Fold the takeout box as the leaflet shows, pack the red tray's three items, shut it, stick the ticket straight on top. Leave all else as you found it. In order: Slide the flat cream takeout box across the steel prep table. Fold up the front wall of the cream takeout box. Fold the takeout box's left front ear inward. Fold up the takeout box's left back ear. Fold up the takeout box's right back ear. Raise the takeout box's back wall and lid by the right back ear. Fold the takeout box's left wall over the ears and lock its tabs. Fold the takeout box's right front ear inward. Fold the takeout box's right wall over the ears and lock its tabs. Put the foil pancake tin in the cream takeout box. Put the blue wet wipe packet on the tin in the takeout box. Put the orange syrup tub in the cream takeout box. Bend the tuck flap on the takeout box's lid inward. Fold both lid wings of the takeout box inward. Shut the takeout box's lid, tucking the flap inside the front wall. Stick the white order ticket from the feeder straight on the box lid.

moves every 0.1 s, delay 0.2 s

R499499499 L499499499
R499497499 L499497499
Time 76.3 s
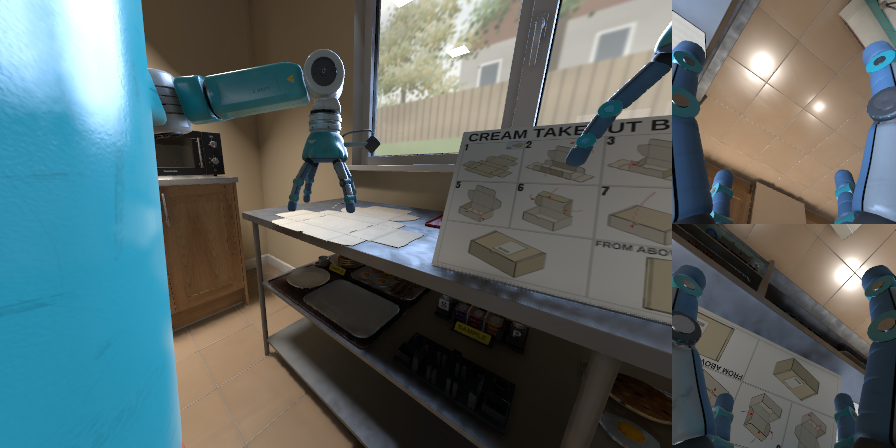C514 R575497296500600499438501578126t500427623i572500623m500572623r428500623e589453226 L496514360500600500562500421126t500573623i573500623m500427623r427500623e425475352 E552514

R499492499e500502502 L500492500e499493500
R499485499e500500502 L500485500e500487499
R499480499e499495502 L499479499e500483499
R500475499e497490502 L499476499e499480500
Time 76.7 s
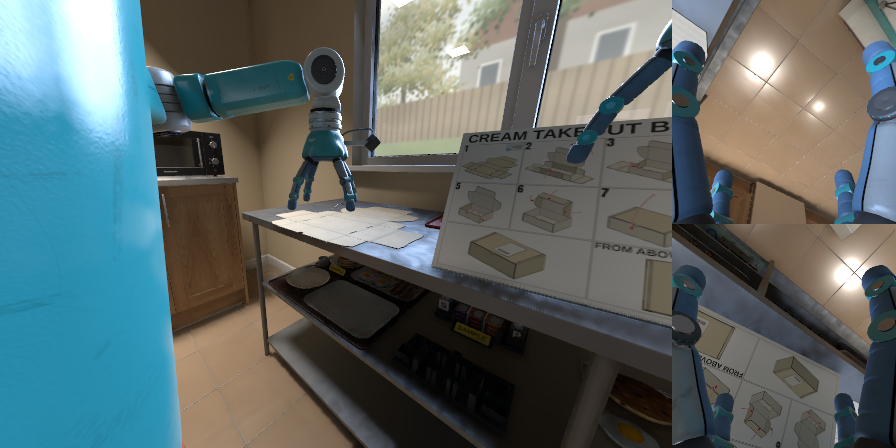C514 R575496296500600499438501578126t500427623i572500623m500572623r428500623e589455227 L496514360500600500562500421126t500573623i573500623m500427623r427500623e425475352 E552514

R500475500e496488502 L499475500e500481499
R499478500e497487502 L500477500e500482499
R499477499e497485501 L500477499e500481499
R499481499e498487500 L499481499e500483499
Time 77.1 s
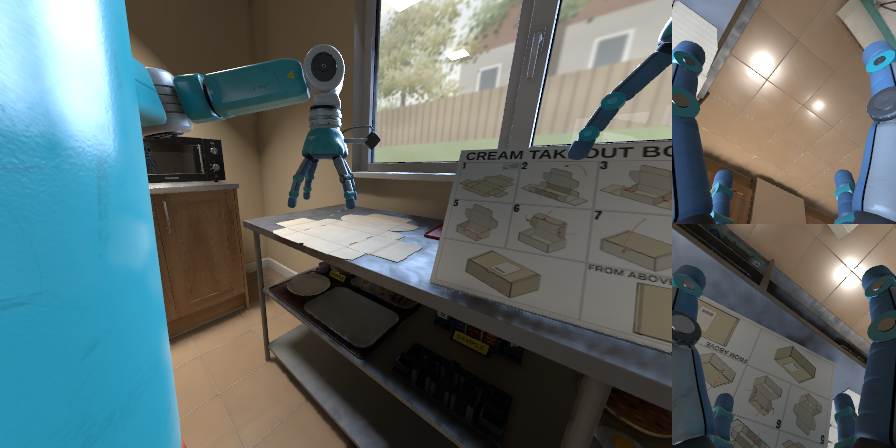C514 R575495296500600500438501578126t500427623i572500623m500572623r428500623e588460228 L496513361500600500562500421126t500573623i573500623m500427623r427500623e426476351 E552514

R500481499e498487501 L499481499e499484499
R500479500e497485501 L499480500e499481500
R499480500e498485501 L500480500e500481499
R499481499e498485501 L500480499e500482499
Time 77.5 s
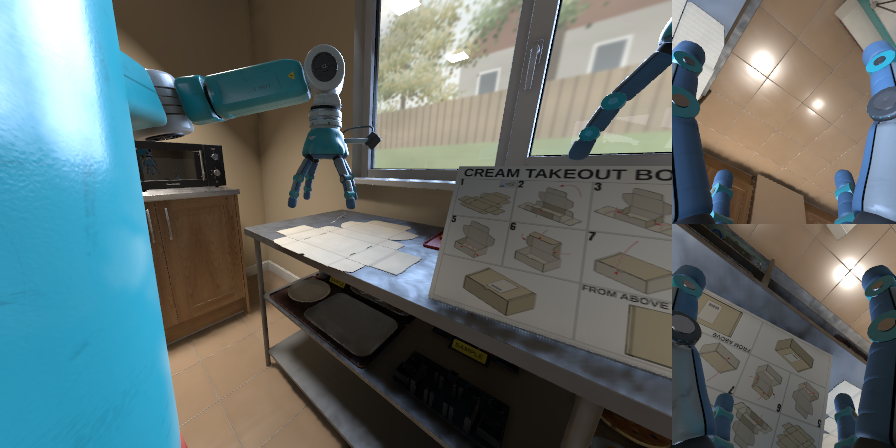C514 R575495296500600499438501578126t500427623i572500623m500572623r428500623e587462228 L496513360500600500562500421126t500573623i573500623m500427623r427500623e426477351 E552514

R500481499e498486501 L499481499e499483500
R499483499e498488501 L499482499e499484500
R499483500e498488501 L500483500e500485500
R500480500e498486501 L500480500e500483500
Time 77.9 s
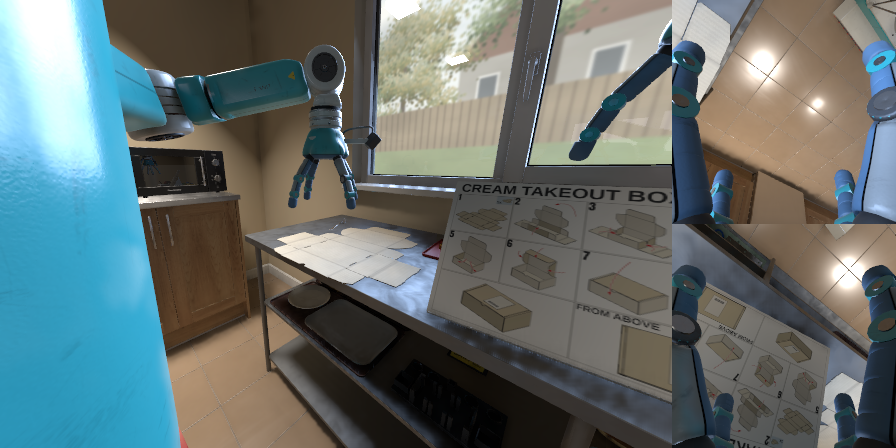C514 R575495296500600499438501578126t500427623i572500623m500572623r428500623e586464228 L496513361500600500562500421126t500573623i573500623m500427623r427500623e426476351 E552514

R500478499e498484501 L499479499e499479500
R499480499e498486501 L499480499e499480499
R499482499e498488502 L499481499e500482500
R499486500e499491501 L500486500e499483500
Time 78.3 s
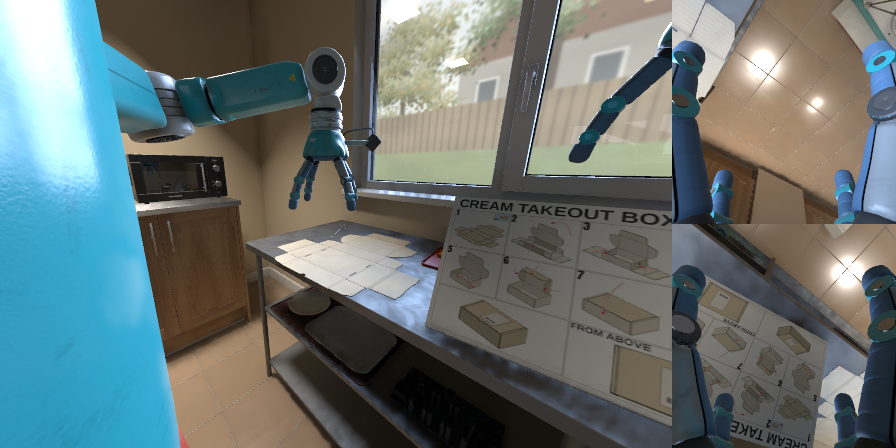C514 R575496297500600500438501578126t500427623i572500623m500572623r428500623e585466229 L496514361500600500562500421126t500573623i573500623m500427623r427500623e426477351 E552514

R499492500e499498500 L500492500
R499497499
L499499499
hold
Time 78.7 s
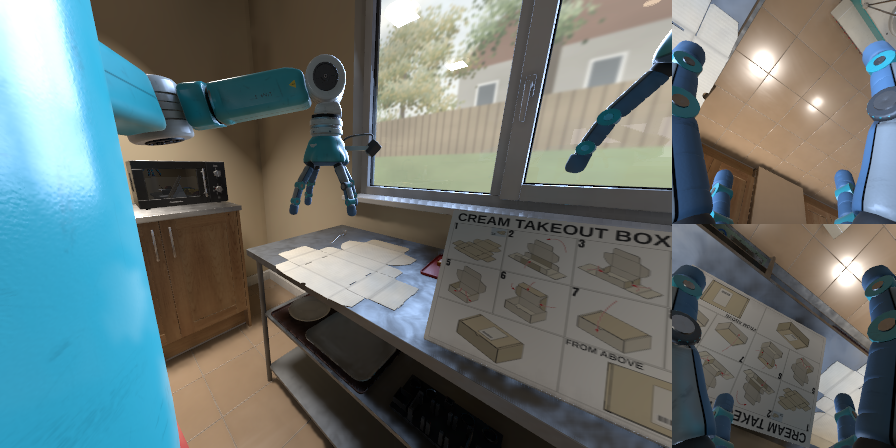C514 R575498297500600500438500578126t500427623i572500623m500572623r428500623e584469230 L497516361500600500562500421126t500573623i573500623m500427623r427500623e426477351 E552514

hold
hold
E491505
E468518
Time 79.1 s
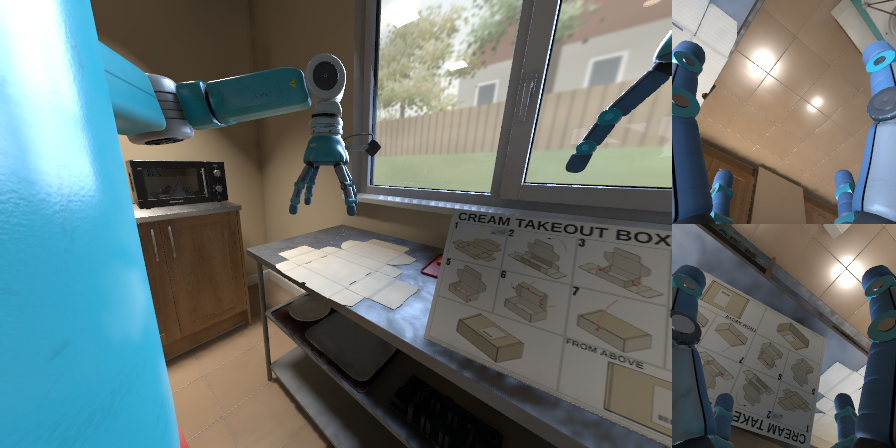C514 R575498297501600500438501578126t500427623i572500623m500572623r428500623e584469230 L496516361500600500562500421126t500573623i573500623m500427623r427500623e426477351 E552514

E439535
E418547
E417547
E439534
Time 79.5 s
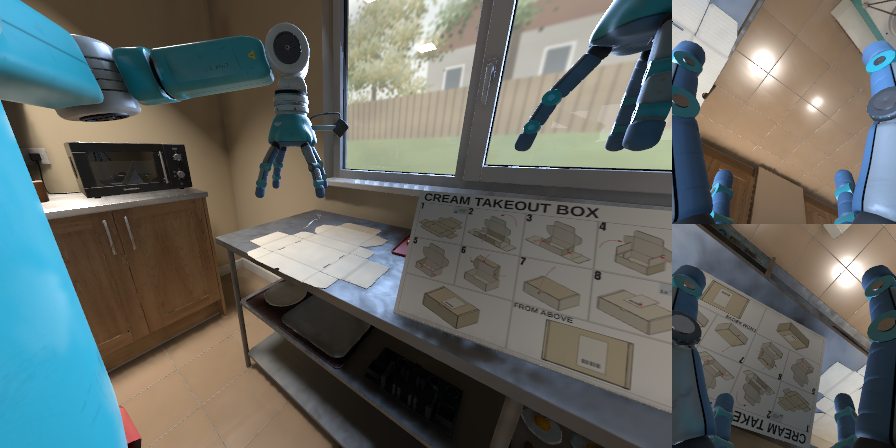C520 R563496308501600500426501568126t500427623i572500623m500572623r428500623e583467243 L475514358500600500573500432126t500573623i573500623m500427623r427500623e407475338 E543519

hold
hold
hold
hold
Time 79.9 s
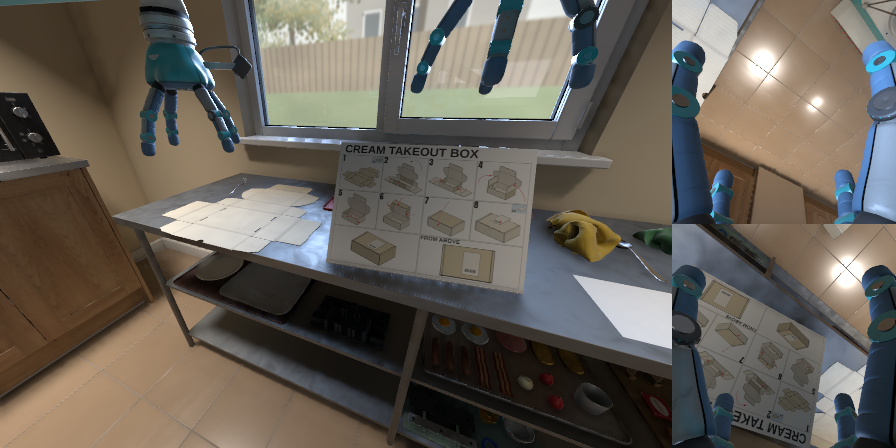C528 R541493321501600500412501547126t500427623i572500623m500572623r428500623e576464264 L443511348500600500588500453126t500573623i573500623m500427623r427500623e383472311 E528528

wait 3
E489501
E464502
E430503
E398504
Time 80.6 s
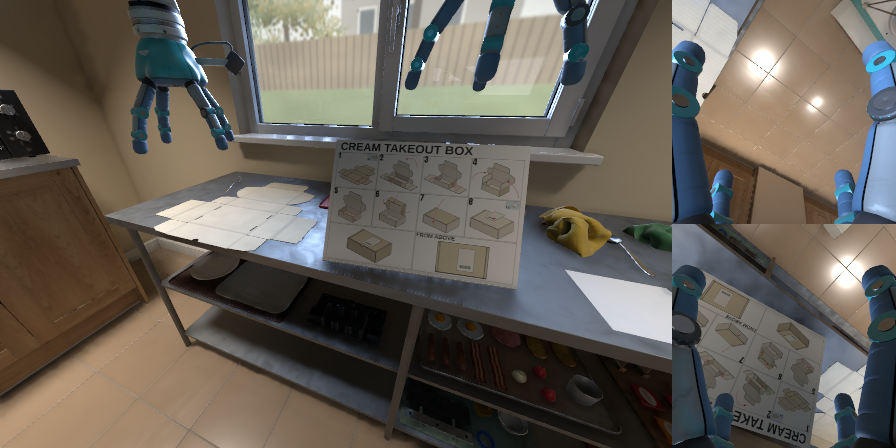C528 R539493322501600500411501545126t500427623i572500623m500572623r428500623e576464265 L441510347500600500589500454126t500573623i573500623m500427623r427500623e381472309 E527528

E377505
E371505
E381505
E406504
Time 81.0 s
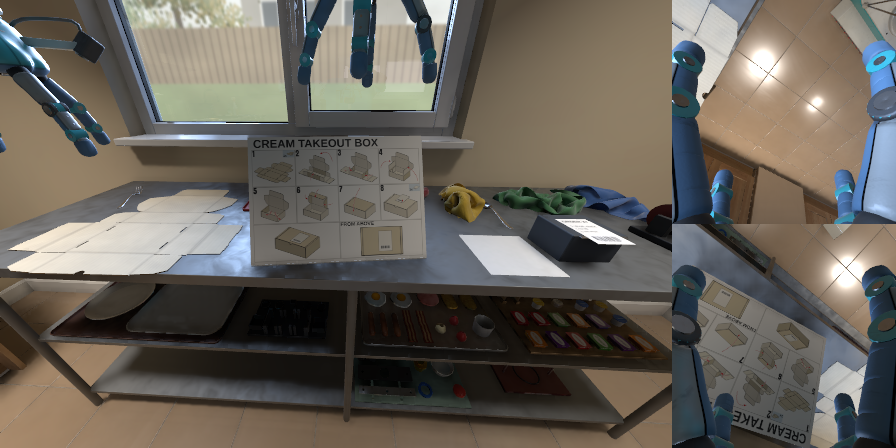C529 R502492330501600500400501509126t500427623i572500623m500572623r428500623e557464290 L401510317500600500600500490126t500573623i573500623m500427623r427500623e360471259 E506529

E441502
hold
hold
hold
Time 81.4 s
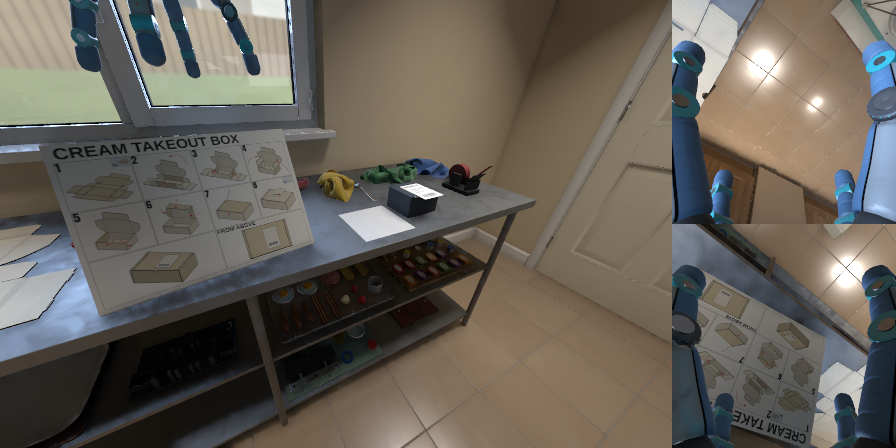C530 R458492320500600500406501465126t500427623i572500623m500572623r428500623e525463308 L373510265500600500594500534126t500573623i573500623m500427623r427500623e360471195 E480530

hold
hold
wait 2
B500500503
B500500509
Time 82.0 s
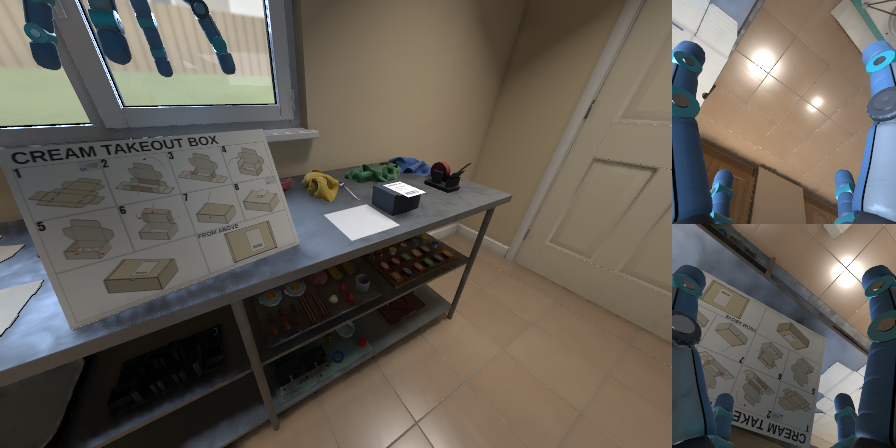C530 R455492318500600500408501462126t500427623i572500623m500572623r428500623e522463309 L371510260500600500593500538126t500573623i573500623m500427623r427500623e362471190 E478530

B500500517
B500500524
R500498498 L500498497 B500501530
B500502536
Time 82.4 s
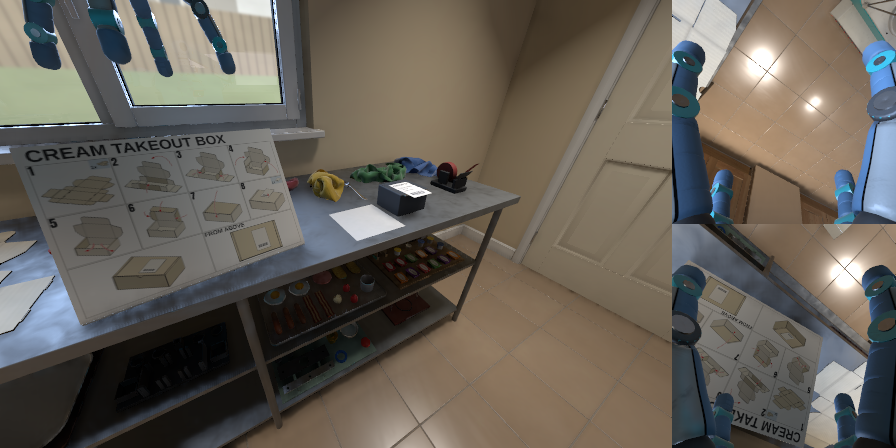C530 R455492318500600500408501462126t500427623i572500623m500572623r428500623e522463309 L372510260500600500593500538126t500573623i573500623m500427623r427500623e361471191 E478530

B500504542
R499499500 B500505547
B500506552
L500499499 B500508557
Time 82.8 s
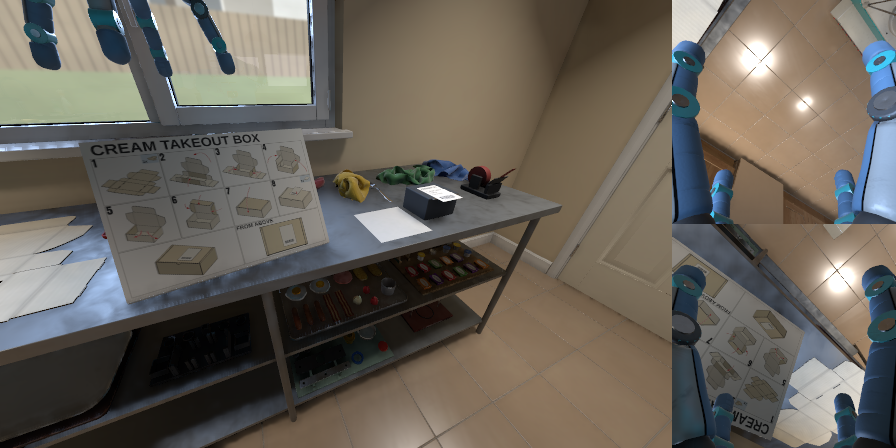C530 R455492319500600500408501462126t500427623i572500623m500572623r428500623e523463309 L371510260500600500593500538126t500573623i573500623m500427623r427500623e361471192 E478530

R500499499 B500510561
B501512564
B501514568
L499499499 B501517570
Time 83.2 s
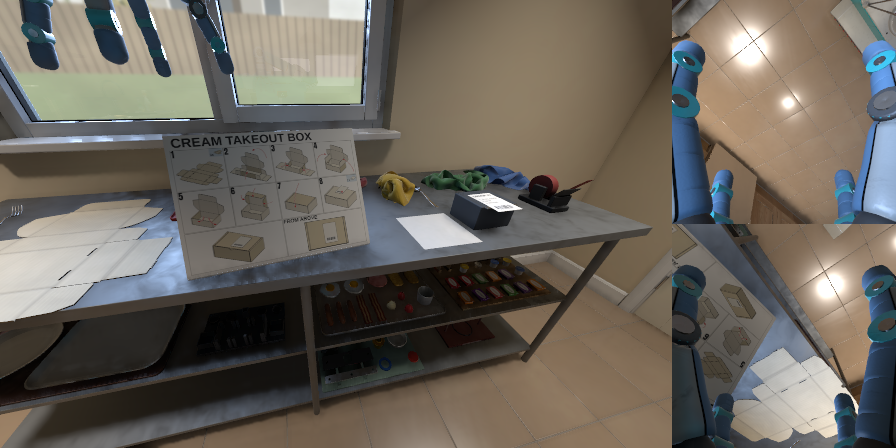C530 R454492318501600500408501462126t500427623i572500623m500572623r428500623e523463308 L371510260500600500593500538126t500573623i573500623m500427623r427500623e361471193 E478530

R500499500 B501519573
B502522577
R499499500 B503525579
R499499500 B504527580
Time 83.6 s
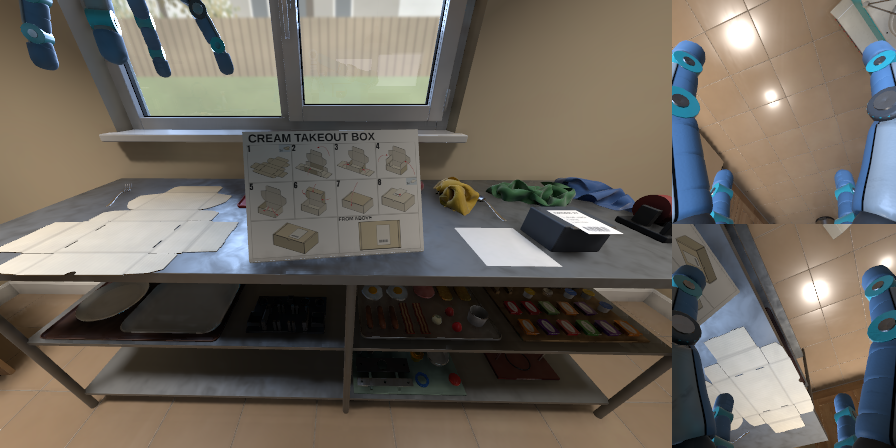C530 R454492318500600500408501462126t500427623i572500623m500572623r428500623e524463308 L371510259500600500593500538126t500573623i573500623m500427623r427500623e361470193 E478530

B505530574
B505532568
B505535565
B505537563
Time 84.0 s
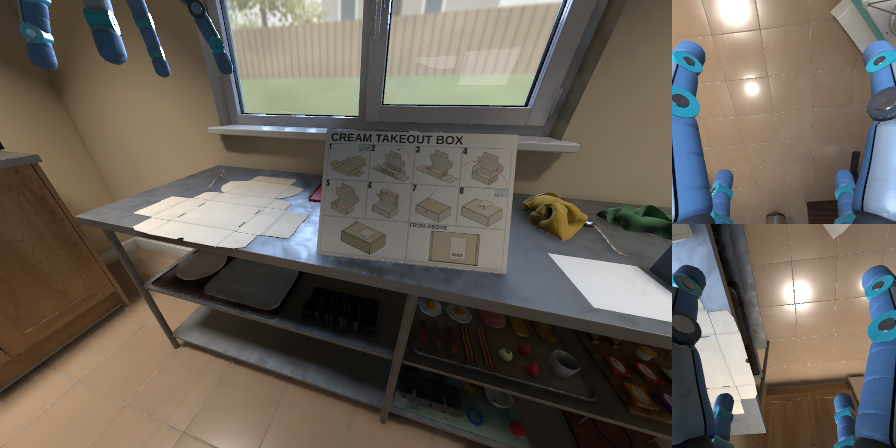C530 R454492318501600501408501462126t500427623i572500623m500572623r428500623e524463308 L371510259500600500593500538126t500573623i573500623m500427623r427500623e361470193 E478530

B504540560
B503542556
B503545553
L500499501 B503548549
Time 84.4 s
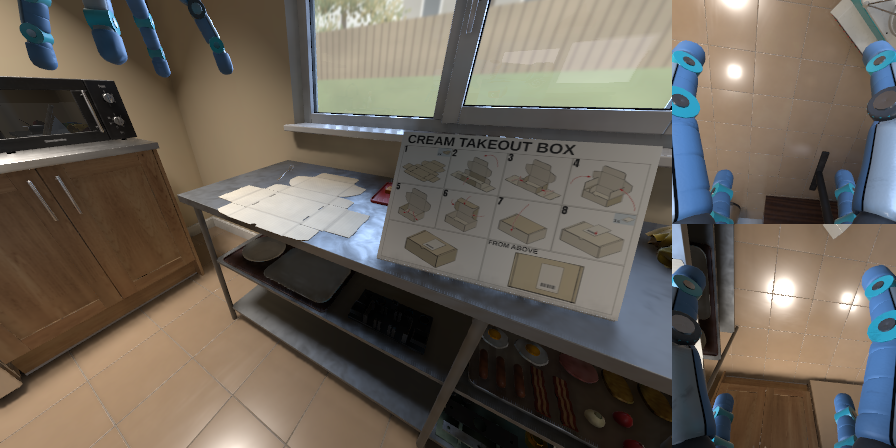C530 R454492318501600500408501462126t500427623i572500623m500572623r428500623e524463308 L371510259500600500593500538126t500573623i573500623m500427623r427500623e361470193 E478530

B503550547
B502552543
B501554538
B500557531
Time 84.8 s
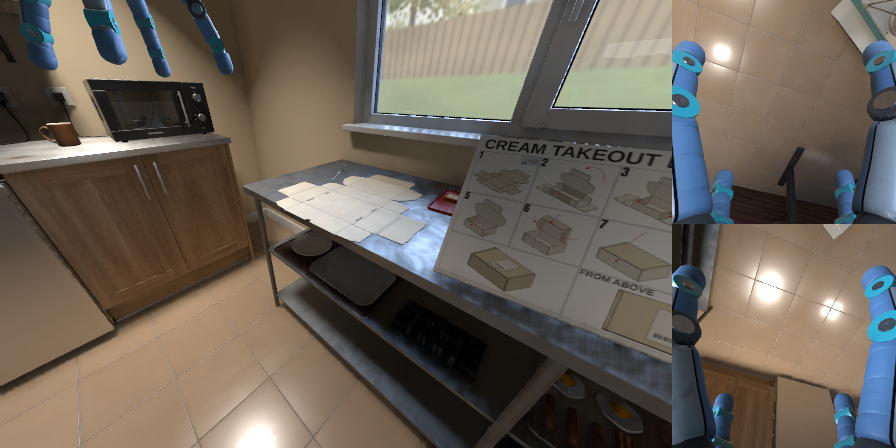C530 R454492318501600500408501462126t500427623i572500623m500572623r428500623e523463308 L371510260500600500593500538126t500573623i573500623m500427623r427500623e361471192 E478530

B500559526
B500560521
B499562516
B498563509
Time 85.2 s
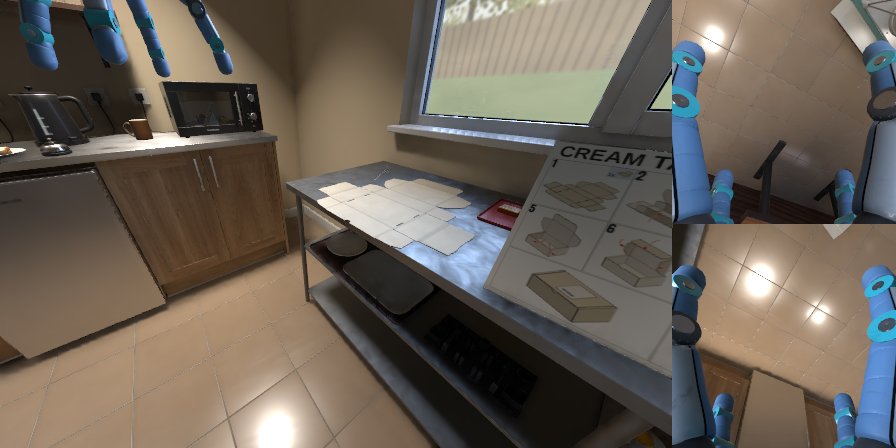C530 R454492318500600501408501462126t500427623i572500623m500572623r428500623e522463308 L371510260500600500593500538126t500573623i573500623m500427623r427500623e361471191 E478530

B498565504
R502498499 L501498499 B497565504
B497566496
hold
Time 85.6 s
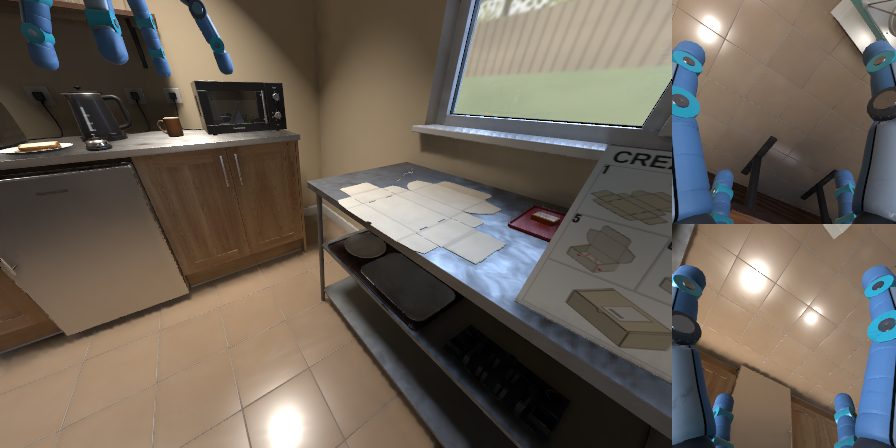C530 R454492318500600500408501462126t500427623i572500623m500572623r428500623e522463308 L371510260500600500593500538126t500573623i573500623m500427623r427500623e361471190 E478530

L501498501 B500567491
B505566496
B513567487
B520566481
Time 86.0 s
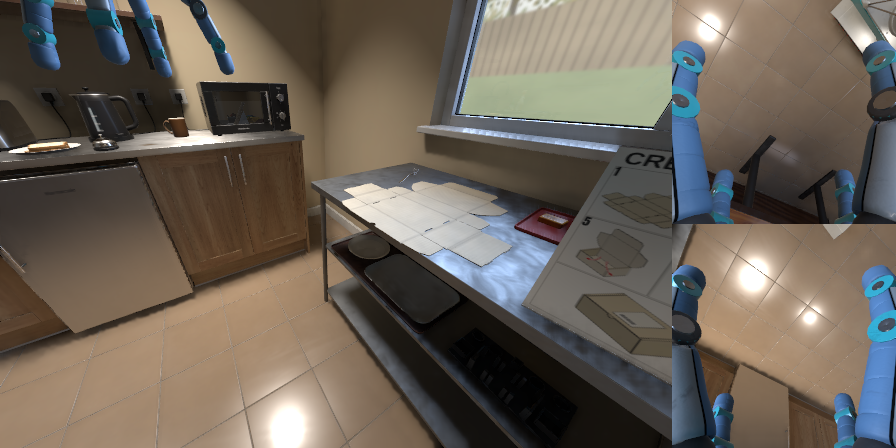C530 R454492318500600501408500462126t500427623i572500623m500572623r428500623e522463308 L371509260499600501593500538126t500573623i573500623m500427623r427500623e361471190 E478530

B527566479
B533565478
B538564478
R500499501 B543564478
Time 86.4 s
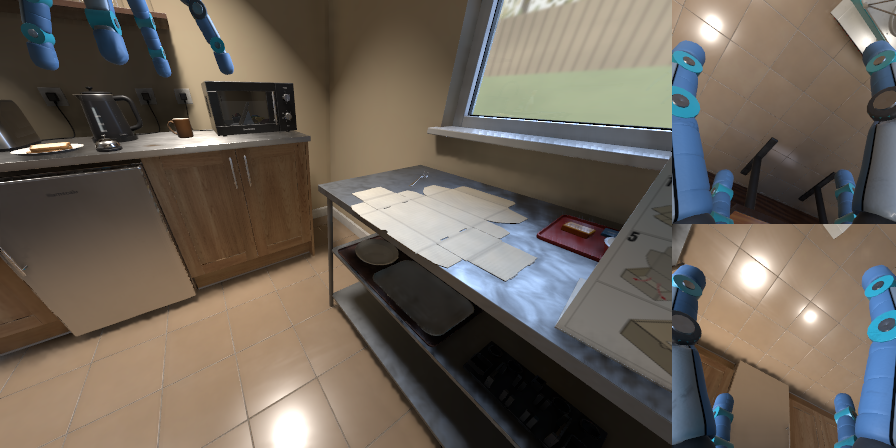C530 R454492318500600501408501462126t500427623i572500623m500572623r428500623e522463307 L371509260500600500593500538126t500573623i573500623m500427623r427500623e362471188 E478530

B549563478
B554561477
B558560477
B561559477
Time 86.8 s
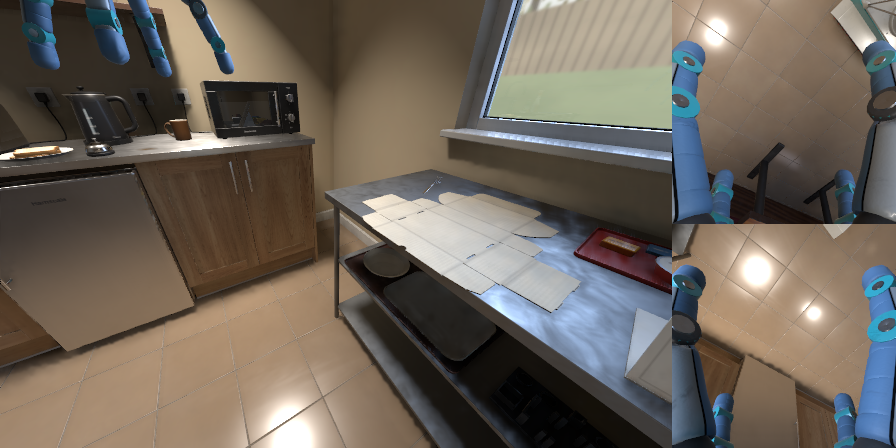C530 R454492318500600501408501462126t500427623i572500623m500572623r428500623e522463306 L371509260500600500593500538126t500573623i573500623m500427623r427500623e363471187 E478530

B564558477
B566557477
B567555477
B568554477
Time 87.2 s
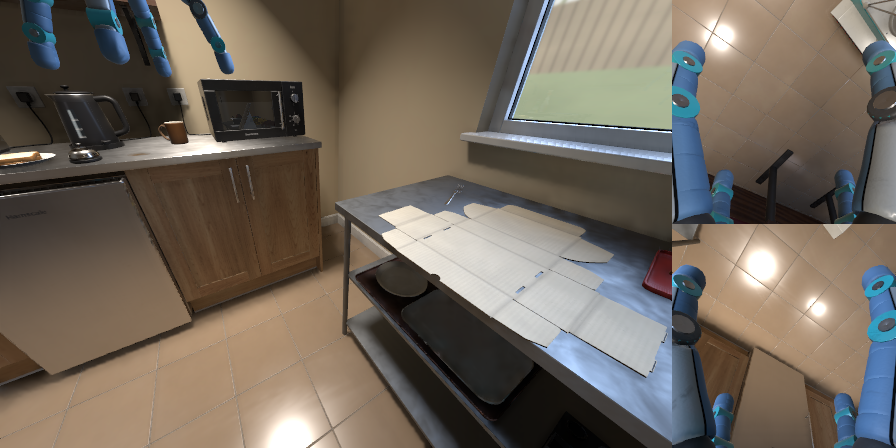C530 R454492318500600501408501462126t500427623i572500623m500572623r428500623e523463305 L371509260500600500593500538126t500573623i573500623m500427623r427500623e363471186 E478530

L501499499 B568553477
B567552477
B565550477
B563549477
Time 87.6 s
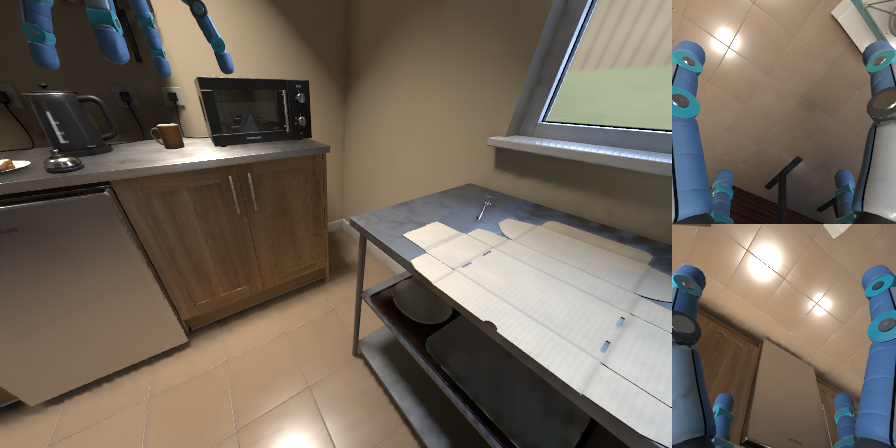C530 R454492318500600500408501462126t500427623i572500623m500572623r428500623e523463305 L371510260500600500593500538126t500573623i573500623m500427623r427500623e363471186 E478530

B560548476
L501498499 B556547476
B552546476
R502498498 B548545476
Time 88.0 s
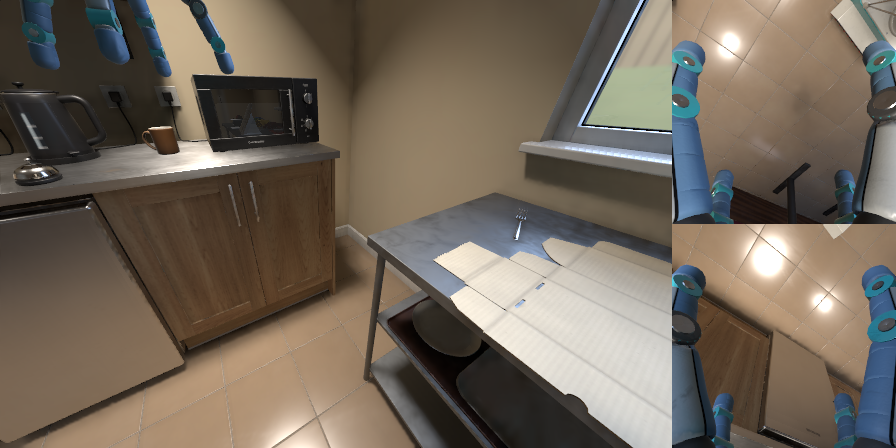C530 R454492318501600500408501462126t500427623i572500623m500572623r428500623e523463305 L371510260500600500593500538126t500573623i573500623m500427623r427500623e363471186 E478530

B542545476
B536544476
B530543476
B524543476
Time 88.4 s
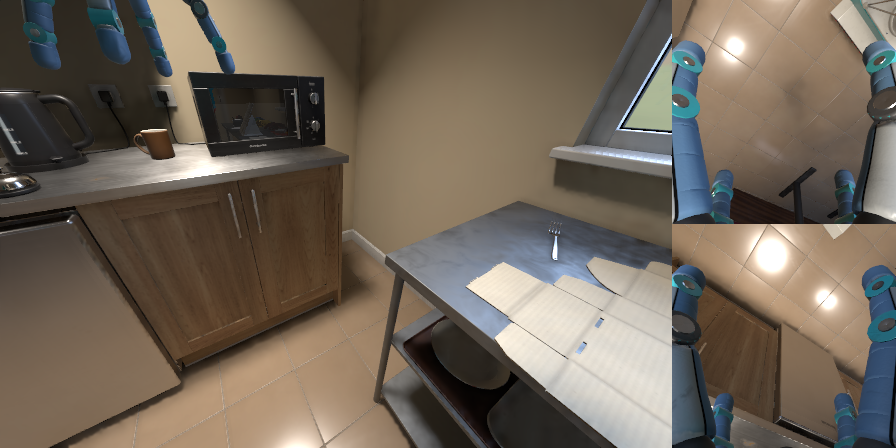C530 R455492318501600500408501462126t500427623i572500623m500572623r428500623e522463306 L371510260500600500593500538126t500573623i573500623m500427623r427500623e363471187 E478530

B517543476
B509542476
B502542476
B498542473
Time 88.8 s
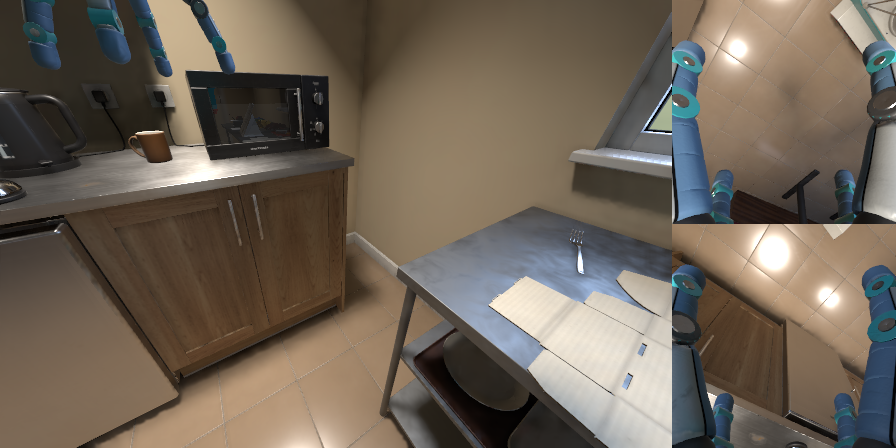C530 R455492318501600500408501462126t500427623i572500623m500572623r428500623e522463308 L371510260500600500593500538126t500573623i573500623m500427623r427500623e362471188 E478530

B495541477
B494540484
B494539487
B495538478
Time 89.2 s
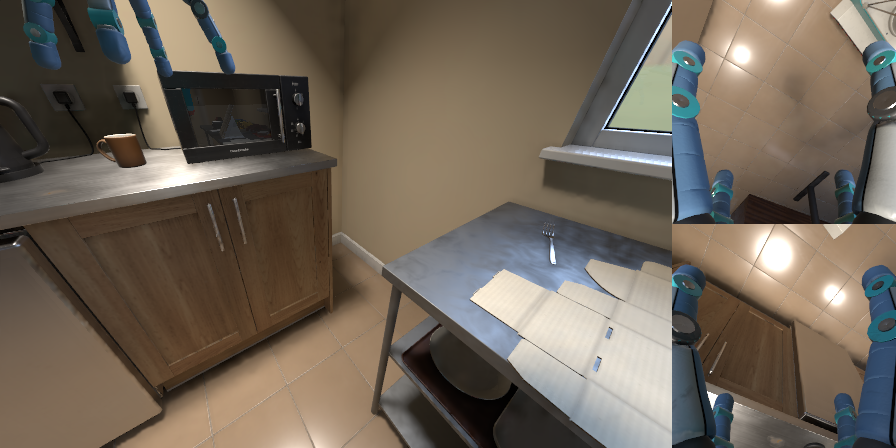C530 R455492319500600500408501462126t500427623i572500623m500572623r428500623e521463309 L371509260500600500593500538126t500573623i573500623m500427623r427500623e362471188 E478530

B495537467
B495536458
L501499501 B494535454
B494533449
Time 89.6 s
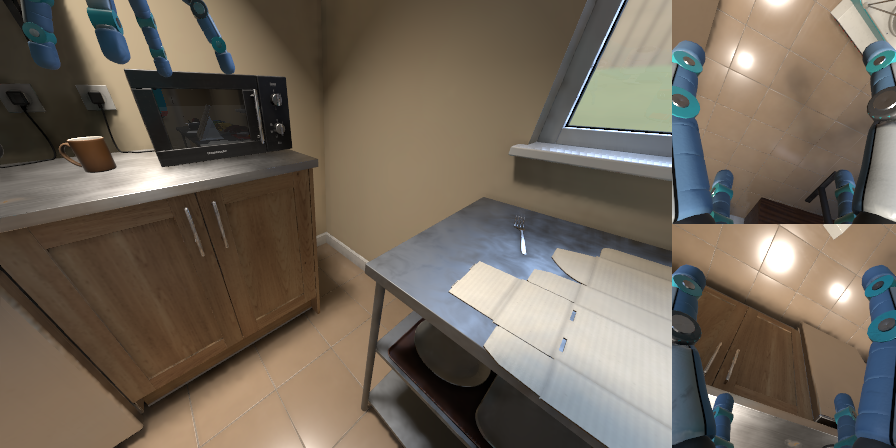C530 R455492318500600501408501462126t500427623i572500623m500572623r428500623e520463310 L371510260500600501593500538126t500573623i573500623m500427623r427500623e362471187 E478530

R501499500 L501499500 B494531449
B495528445
L500499501 B495526438
B496524429
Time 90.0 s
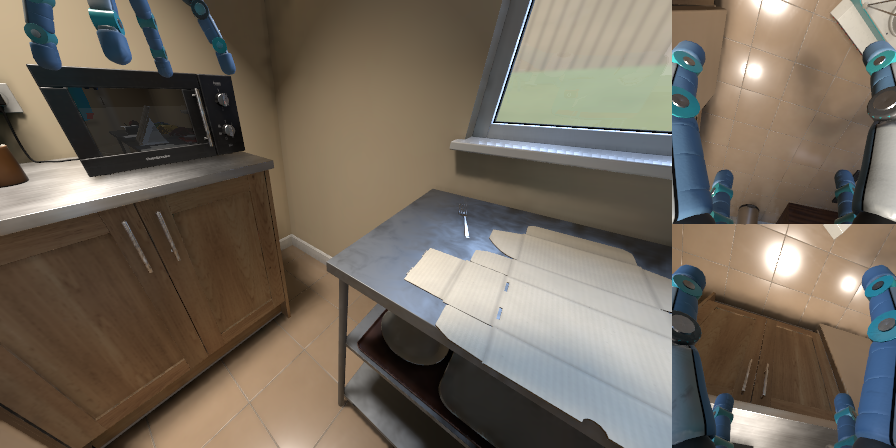C530 R455492319500600501408501462126t500427623i572500623m500572623r428500623e519463310 L371510260500600500593500538126t500573623i573500623m500427623r427500623e362471187 E478530

R501499501 L501499501 B496522427
B496519425
B496516422
B497513421
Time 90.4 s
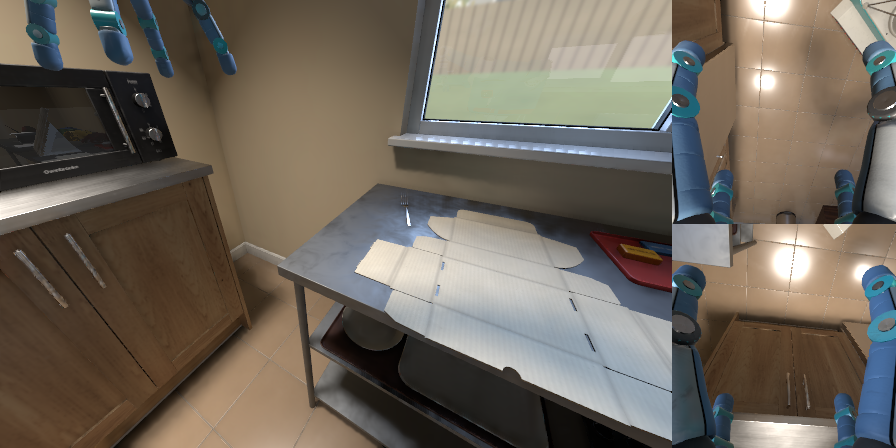C530 R455492319500600500408501462126t500427623i572500623m500572623r428500623e519463310 L371510261500600500593500538126t500573623i573500623m500427623r427500623e362471186 E478530

R501499500 B498511419
L501499501 B499508416
B500505416
B500503418
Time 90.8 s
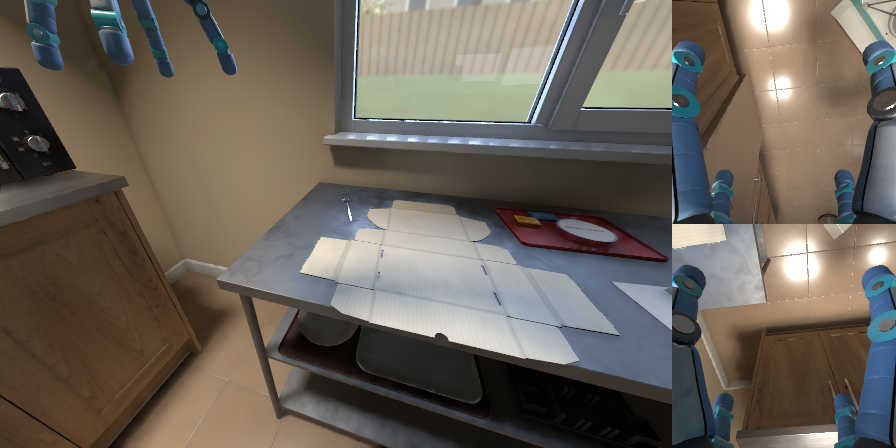C530 R455492319500600501408501462126t500427623i572500623m500572623r428500623e519463310 L372510261500600500593500538126t500573623i573500623m500427623r427500623e363471186 E478530

B501500420
B502497424
B502495426
B502493429
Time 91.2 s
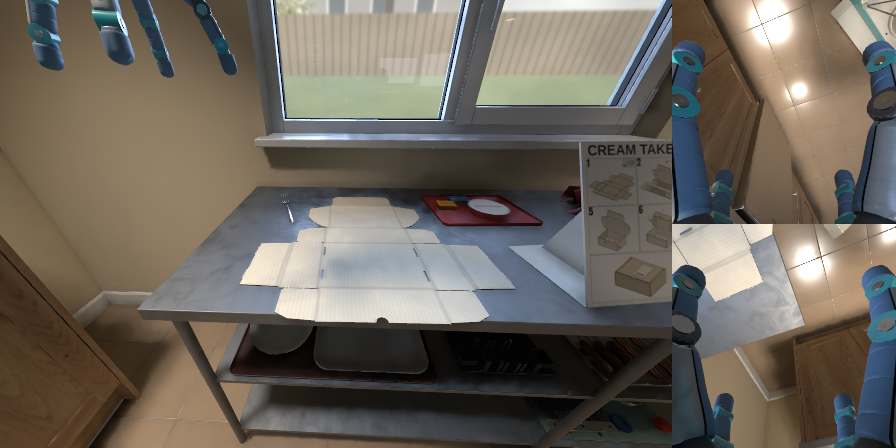C530 R455492319500600501408501462126t500427623i572500623m500572623r428500623e519464310 L372509261500600500593500538126t500573623i573500623m500427623r427500623e362471187 E478530

B502490434
B501488440
B501486446
L500499499 B501484452
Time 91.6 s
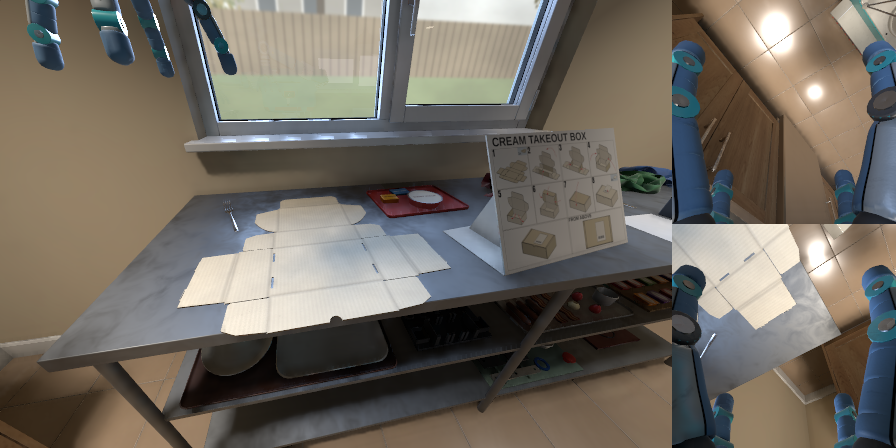C530 R455492319500600500408501462126t500427623i572500623m500572623r428500623e520463310 L372510261500600500593500538126t500573623i573500623m500427623r427500623e362471187 E478530

B500482461
L500499499 B499480468
B498479471
B497477475
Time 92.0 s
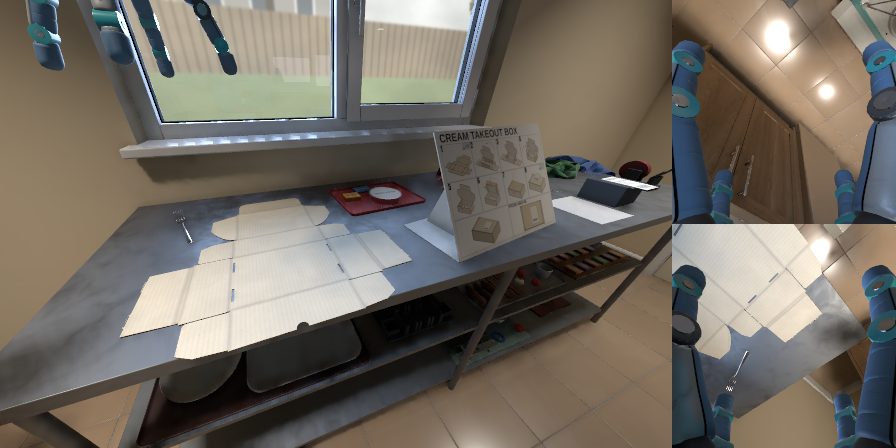C530 R455492319500600500408500462126t500427623i572500623m500572623r428500623e521463309 L372510261500600500593500538126t500573623i573500623m500427623r427500623e362471188 E478530

B498476478
B498476482
L500499500
hold
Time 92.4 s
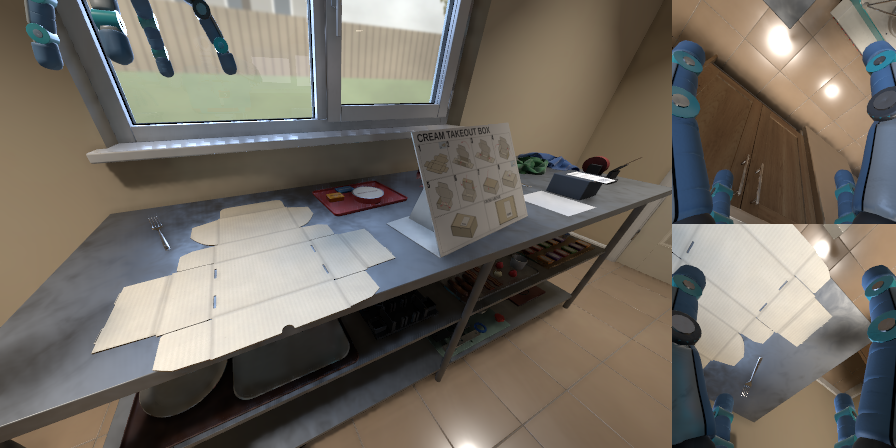C530 R455492319500600501408501462126t500427623i572500623m500572623r428500623e521463309 L372510260500600500593500538126t500573623i573500623m500427623r427500623e362471189 E478530

R500498497
hold
hold
hold
